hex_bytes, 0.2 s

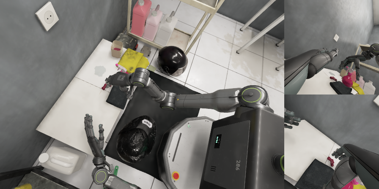R -36 791 345, 0 100 0, -93 0 37, 114, tips 18 -13 147, 25 124 148, 5 125 149, -15 126 145, -33 121 123. L -87 804 128, 40 20 89, 75 49 -45, 44, tips 82 -104 103, 39 -160 125, 7 -172 132, -26 -163 126, -56 -137 110. Camera 1166, 13 92 37, 99 -14 0

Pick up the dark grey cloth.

80480583780080080000080383F80D7FF7CB80B8017E88007FF7E88007FE7CE8198008008008008008009CA800800800800800800800800800800800800800800800
